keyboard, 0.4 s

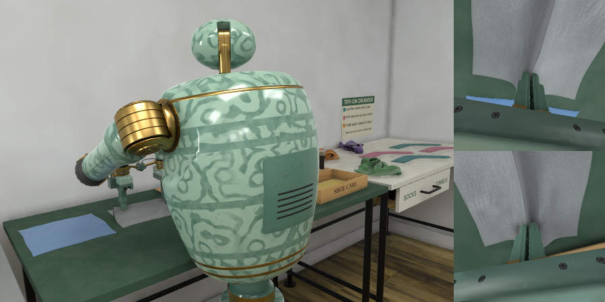R -256 425 1370, -2 100 -1, -58 0 81, 2. L -395 425 1280, 0 100 0, 59 0 -81, 2. Base. Camera 466, -1 18 98, 100 3 0

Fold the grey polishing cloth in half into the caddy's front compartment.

R> d1 r8 x2 L> r9 x2
